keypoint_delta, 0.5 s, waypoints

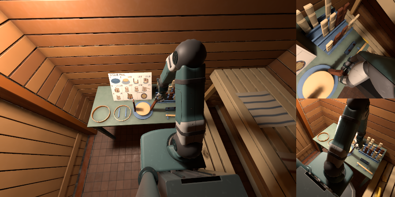R 76 748 454, -59 80 -5, 80 59 -3, 15, tips 14 32 124, 24 62 125, 6 62 125. Base. Head -4 58. Camera 1744, 0 85 53, 100 0 0

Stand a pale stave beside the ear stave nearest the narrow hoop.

R459496498497499500504504500t501499500i500501500m500501501 B500500500
